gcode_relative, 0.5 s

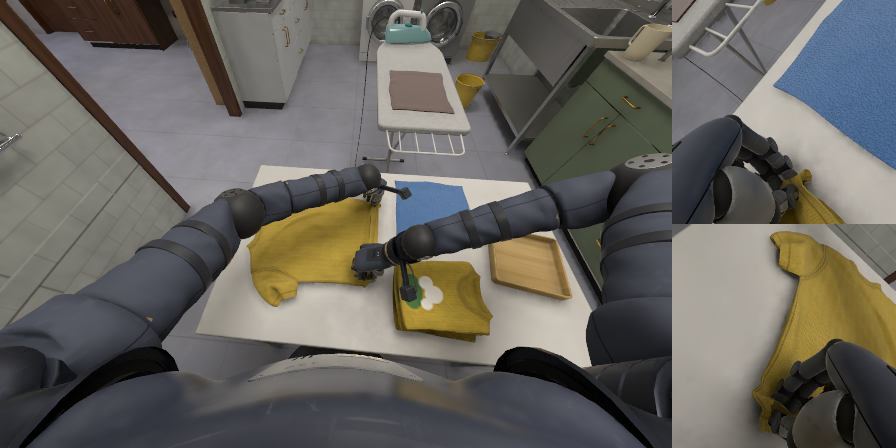R 339 -90 19, -1 -12 -99, 18 98 -12, 0, tips 16 42 122, 21 58 125, 4 57 125, -13 55 122, -28 57 110. L 597 -134 19, -6 0 -100, -90 43 5, 0, tips 16 -44 122, 21 -57 125, 4 -56 124, -13 -55 122, -28 -57 110. Base. Head 0 57. Camera 120 0 631, 54 0 -84, 0 -100 0

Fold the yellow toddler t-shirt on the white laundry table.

T1 G91 G1 X-0.6 Y-2.2 Z0.7 A0.0 B0.0 C0.0 S20.9
T1 M100 (thumb) -0.8 -11.5 2.1
T1 M100 (index) 0.1 9.4 1.0
T1 M100 (middle) 0.1 8.0 0.4
T1 M100 (ring) 0.0 7.2 -0.2
T1 M100 (little) -0.3 8.2 0.0
T2 G91 G1 X5.4 Y-2.1 Z-0.4 A0.0 B0.0 C0.0 S26.6
T2 M100 (thumb) -0.5 17.6 1.8
T2 M100 (index) 0.2 -8.6 0.7
T2 M100 (middle) -0.1 -7.7 0.7
T2 M100 (ring) 0.0 -7.2 -0.1
T2 M100 (little) 0.0 -7.6 -0.4
